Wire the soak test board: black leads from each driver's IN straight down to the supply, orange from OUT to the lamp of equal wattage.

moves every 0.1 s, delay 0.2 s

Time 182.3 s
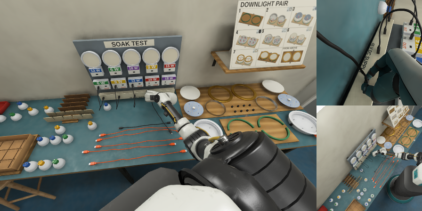C550 R483666412491556582401500489000t515536623i516556625m507544565r490541558l479540552e537623302 E464550

R501498504i507466480
R500498505r500501499l500501499
hold
R500497505
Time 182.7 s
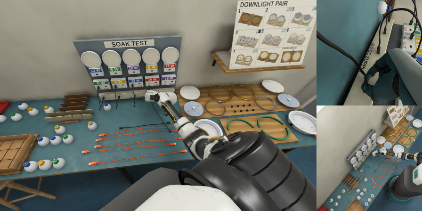C550 R483666413491556582401500489000t515536623i517556625m507545563r490542557l478541551e537623303 E464550

hold
hold
R498496504
R497495503
R497496505
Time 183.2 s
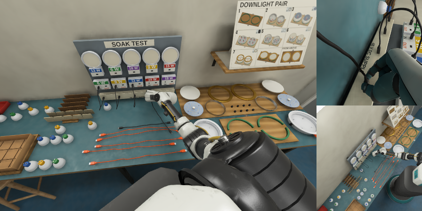C550 R483667413491557582401500489000t515536623i517556625m507545563r490542556l478542551e537623304 E464550

R498497508
R498496509
R498496510
hold
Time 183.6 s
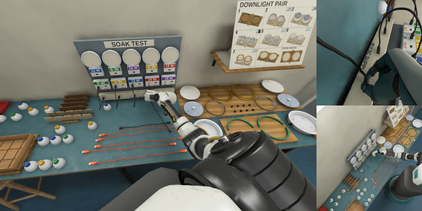C550 R482666413491557582401500489000t517536623i517556625m507545563r490542556l478542551e536622304 E464550

hold
hold
R499495506
R499494504
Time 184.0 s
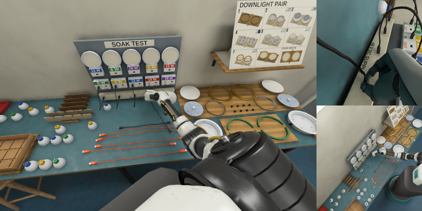C550 R482667414491557582401500489000t518536623i517556625m507545563r490542556l478542551e535622305 E464550

R499495507
R499495511
R499495511
hold
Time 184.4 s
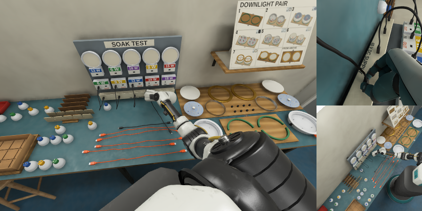C550 R482666414491557582401500489000t518536623i517556625m507545563r490542556l478542551e536622305 E464550

hold
hold
R500498502t502527488i505473486
R500498501t500509497i501490497
Rt500499500i500501500
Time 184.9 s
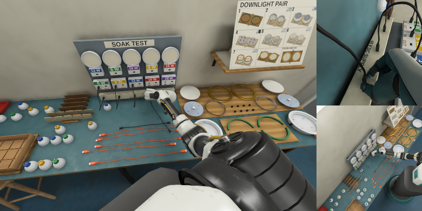C550 R482666415491556582401500489000t518536623i516556625m507545563r490542556l478542551e535621306 E464550

R499498500500500500500t500497500i500503500
R499498499t500495500i500504500
R500499497t498494500i499506500m500499505r500499502l500498504
R500500493m500499504r500498506l500499503
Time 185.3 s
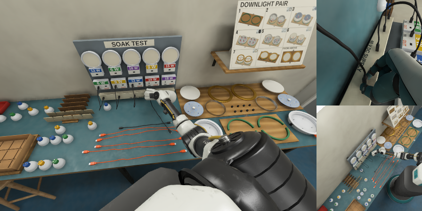C550 R482665415491556582401500489003t518533624i516559625m507545563r490542556l478542551e535621305 E464550

R500500489t498498501m499499507r500500505l501498506
R500499488r500500503l501499504
R501499489501500500500m500501504r500500502l500500503
R501499493m500501503r500500502l500500502
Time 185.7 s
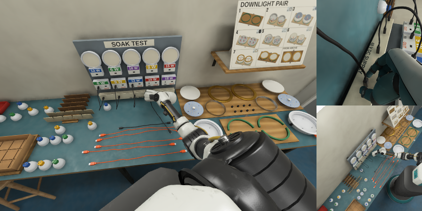C550 R482666412491556582401500489011t516528624i515565625m506543569r490541562l478539556e536623303 E464550

Rm500500502r500500502
Rm500500502r500500502
Rm500500502r500500502l501500501
Rt500506500i500495500m500500502r500499502
hold
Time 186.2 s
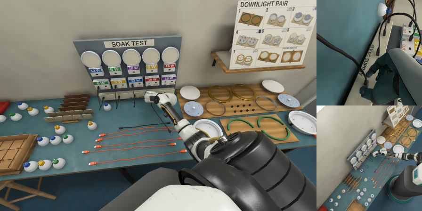C550 R482666410491556582401500489011t515529625i515565625m506544573r490541564l478539559e537624301 E464550

Rt500506500i501495500
Rt500505500i501495500
Rt500505500i501495500
Rt500502499i500499499
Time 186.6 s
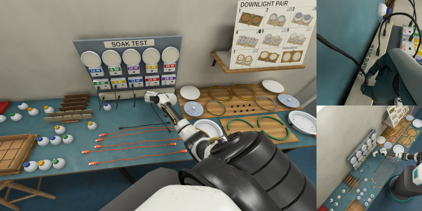C550 R482666410491556582401500489002t515534625i516560625m506544574r490540566l479539559e537624301 E464550

Rt501512495i502489495m500500498r500500499l500500499
Rt502523490i504478490m500500497r500500497l500500497
Rt503530486i505471486m500500497
Rt503526489i505475489m500500497r500500497l501500497
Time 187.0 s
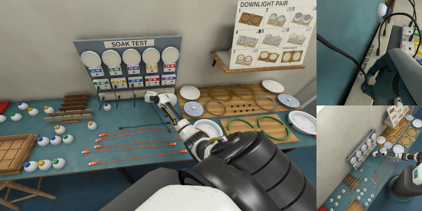C550 R482666410491556582401500489000t516536624i516558625m506544573r490540566l479539559e537624301 E464550

R499496501t502524489m500500497r500500497l501501498
R499496503t502525488i505477488m500500497r500500497l501501498
R499496505t502527487i505475487m500500497r500500497l500500498
R500497507m500500497r500500497l500500498
